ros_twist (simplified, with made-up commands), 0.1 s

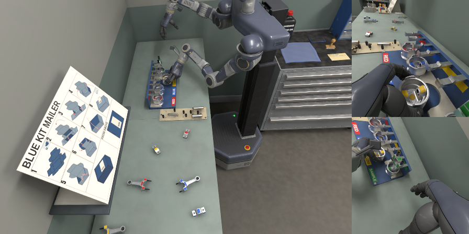R 421 -367 242, -23 -11 -97, 87 41 -26, 96, tips 15 -12 123, 21 106 124, 4 106 125, -13 107 122, -28 104 102. L 500 -111 53, 66 -11 -74, -17 -98 -1, 61, tips 16 -9 125, 24 -86 126, 7 -86 125, -10 -43 56, -22 -42 51. Base. Camera 520 1110 1074, -2 -64 -77, -99 14 -9

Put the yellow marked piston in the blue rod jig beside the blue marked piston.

right_twist: {linear: {x: 0.000, y: 0.000, z: 0.000}, angular: {x: 0.00, y: 0.00, z: 0.00}}
right_gripper: {position: 0.096}
right_thumb: {thumb_x: 0.000, thumb_y: 0.000, thumb_z: 0.000}
right_index: {index_x: 0.000, index_y: 0.000, index_z: 0.000}
right_middle: {middle_x: 0.000, middle_y: 0.000, middle_z: 0.000}
right_ring: {ring_x: 0.000, ring_y: 0.000, ring_z: 0.000}
right_little: {little_x: 0.000, little_y: 0.000, little_z: 0.000}
left_twist: {linear: {x: 0.057, y: -0.008, z: -0.017}, angular: {x: -0.03, y: -0.02, z: -0.04}}
left_gripper: {position: 0.047}
left_thumb: {thumb_x: 0.000, thumb_y: 0.000, thumb_z: 0.000}
left_index: {index_x: 0.000, index_y: 0.000, index_z: 0.000}
left_middle: {middle_x: 0.000, middle_y: 0.000, middle_z: 0.000}
left_ring: {ring_x: 0.000, ring_y: 0.000, ring_z: 0.000}
left_little: {little_x: 0.000, little_y: 0.000, little_z: 0.000}
cmd_vel: {linear: {x: 0.000, y: 0.000}, angular: {z: 0.00}}
